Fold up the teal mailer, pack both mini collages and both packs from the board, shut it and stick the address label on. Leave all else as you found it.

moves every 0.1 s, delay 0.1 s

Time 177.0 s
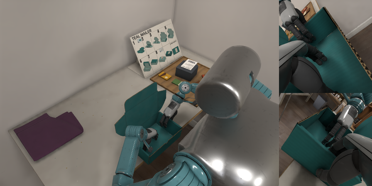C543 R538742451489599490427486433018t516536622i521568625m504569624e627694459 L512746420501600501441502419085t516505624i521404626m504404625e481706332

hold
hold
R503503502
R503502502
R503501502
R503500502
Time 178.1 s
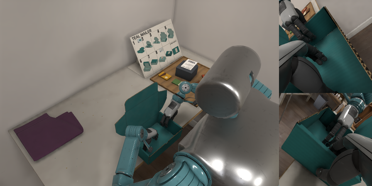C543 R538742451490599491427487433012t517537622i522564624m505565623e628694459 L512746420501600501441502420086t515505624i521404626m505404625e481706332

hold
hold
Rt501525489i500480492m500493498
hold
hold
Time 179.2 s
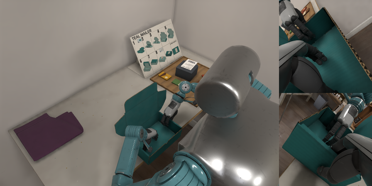C543 R538742451490599491427486433004t516541622i522558624m505560623e628693459 L512744419501600501441501419083t515502625i521404626m504404626e480705332

R501503500i498480491m500493497 L500480500m500499500
hold
hold
hold
R498501503 L500487502t500497500i500503500m500503500
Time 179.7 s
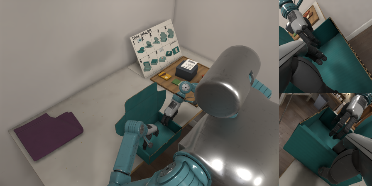C543 R539742451490599491427486433004t514541622i516558624m505560623e628693459 L512737418501600501441501420085t515503625i521403626m504403626e479704333

R495501506 L501474503501500500500t500492500i500509500m500509500
R490501510 L503471507502502501500t500489500i500511500m500511500
R486501514 L505476511503504501500t500498500i500501500m500501500
R483501517 L507480518504505501500t500487500i500508500m500504499
R482501518 L508484523506506501500t500498500i500503500m500503500
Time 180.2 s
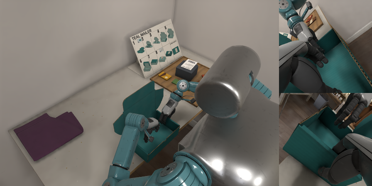C543 R534742456490599491427486432004t513541622i516558624m505560623e621694461 L514725422500600504438503422069t515495625i521411626m504411626e477700340

R483501518 L510490526506507502500t500498500
R484501517 L512495528506508502500t500493499i500505500m500504500
R488501512i503479491m500492496 L514499528506507502500t501481498i500512499m500507499
R492501508 L514501528505505501500t500500499i500501500m500501500
Ri501480491 L515503527t499509500i500494500m500498500
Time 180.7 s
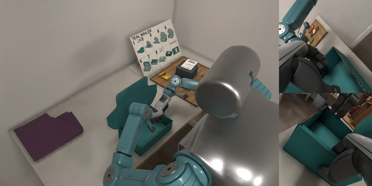C543 R527742464490599490427486433004t515540622i522558624m505560623e612695462 L520722436498599514429509431042t516479624i521424625m504419625e481697351

R499502501i496483492 L516504525502501500500
Ri493485493 L511504516
hold
hold
Rt505525488i498482492m500489495
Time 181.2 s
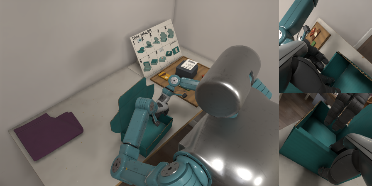C543 R526742464490599491427487433004t513541622i521558624m504561623e612695462 L525723445498599517427510432060t515491624i521416626m504416625e485696357

hold
R500502501 L503503504500496500500
R500504501t507524489 L510508511500487500500
R499504502 L512512513500485500500
L507512507
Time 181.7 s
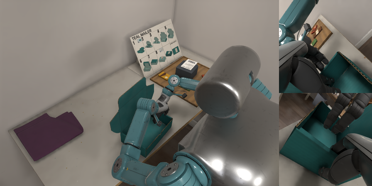C543 R526742464490599491428486432004t512541622i520558624m503561623e611695462 L528725447497599516435510424060t515491624i521416626m504416625e489698358

L501512502
R500504501 L499512499
L499512499
L497515498
L497517497
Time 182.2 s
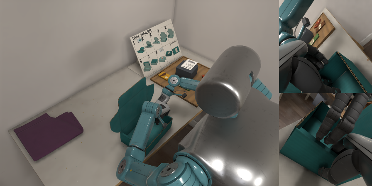C543 R526742465490599491428487432004t512541622i520558624m503561623e611695462 L529729448497598518438513422061t515491624i520414625m504416625e491700357

Li501502500
L497515498i501504500
Li502506501
hold
Rt508525489 Li502507501
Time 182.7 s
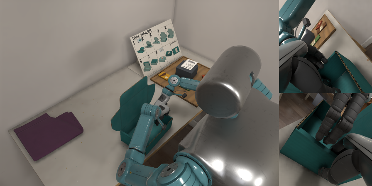C543 R526742465490599491427487432004t512540622i520557624m503561623e611695462 L528729448499598520439515422063t515491624i520412625m504416625e490701355

Li502508501
Rt508521491i500485494m501490495 Li502509501
Rt507515494i500489496m501492496
R500505500t507511496i500491497m501493496 Li501509501
Rt506509498i500493498m501494498
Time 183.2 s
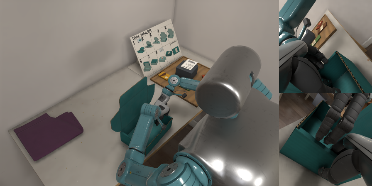C543 R526742465490599491428487432004t513540622i520558624m503561623e611695462 L528729448499598521439516422061t515491624i521414625m504416625e490701355

Rt505507498i500494498m501495498 Li501509501
Rt505507498i500495498m501496498
R501506500t504506498i500496499m500496499
Rm500497499
R501505500i500496499
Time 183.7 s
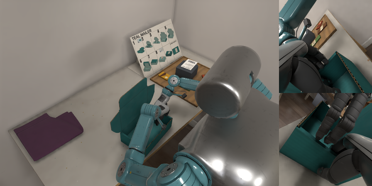C543 R526743465490599491427487432006t514539623i521558625m504561623e611695462 L528729448499598520439516422061t515491624i521416626m504416625e490701355

Rt503505499
Ri499497499
hold
Rm500497499
Ri500497499
Li502507500
hold
L498516498
L498517498i501507500
L498519498
L498520498
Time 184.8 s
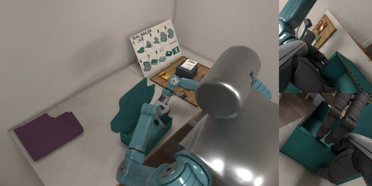C543 R526743465490599491427486433006t515539623i521558625m504562623e611695462 L529729448499598521439516422060t515491624i521416625m504416625e491701355

hold
L497520497
hold
Li501505500
Li501505501
Rt501504499i500498500m500498500
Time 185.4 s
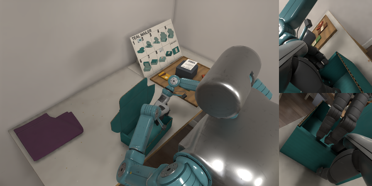C543 R526743465490599491427487433006t515539623i521558625m504562623e611695462 L529730449500598521439517423060t515491624i521416625m504416625e491701355

Rt500501500i500499500m500499500 Li501505501
Rt500499500i500501500m500501500
R500502501t500499500i500502500m500502500
R500500501t501498500i500502500m500502500
Rt501497500i500503500m500503500
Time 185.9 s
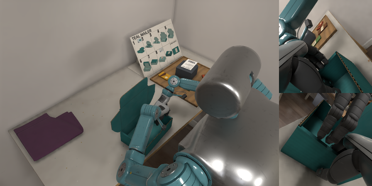C543 R526744465490599491427487433010t514537624i521560625m504563624e611695462 L529729449500598521439517423060t515491624i521416625m504416625e491701355

Rt500492500i500506500m500505500
R500500501t500492500m500505501 Li502505501
R500499501t500493500i500504500m500502501
Rm500499501
Rt500498501 Li501507501
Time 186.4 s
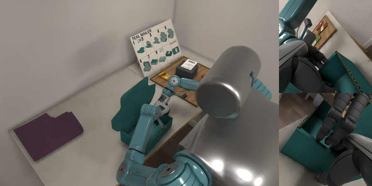C543 R526743465490599491427487433025t515528624i521567625m504568625e611695462 L529730449500598521439517423062t515491624i521414625m504416625e491701355

hold
Li501509501
hold
Rm500501500 Li501511501
Li501513500
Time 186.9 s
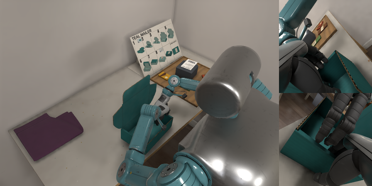C543 R526743465490599491427487433026t515527625i521567625m504567625e611695462 L529730449500598522439517423063t515491624i521411626m504416625e491701355

Li501514500
Li501516500
Li501515500
Li501515500
Li501513500
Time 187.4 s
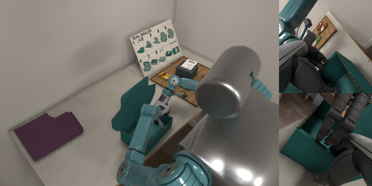C543 R526743465490599491427487433026t515526625i521567625m504568625e611695462 L529729449500598522439517423060t515491624i521416625m504416625e491701355

hold
Rt500498499i500502500m500502500 L497519497
L497514498495500503500i501509500
R500500501t500498500i500502500 L498508499497500502500
R501499500 L499503499498500501500i501508500
R502498498 L499497497499500501500
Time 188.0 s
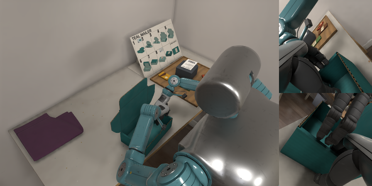C543 R526743465490599491427487433030t515524624i521569625m504570625e612695462 L529729449501598522439517423059t515491624i521419625m504416625e491702355

R503497496 L497482486499499501500i501505500
R503493496 L493467474499497500500i500494500
R503478497 L480472465498493499500i499491500
R502463500500499500500 L468483461497490498500
R506460506501493499500 L462490459497489498500
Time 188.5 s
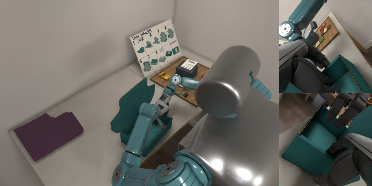C543 R528736463490599491427487432030t515524624i521569625m504570625e614692464 L523719438500598520445517418059t515491624i522418626m504416625e483702345

R511466511502487497500 L461492458496488498500
R509480509501490498500 L461493459496488498500i500499500
R504493504500496499500 L460493459496488498500
L461494458496489498500
L460495458496489498500
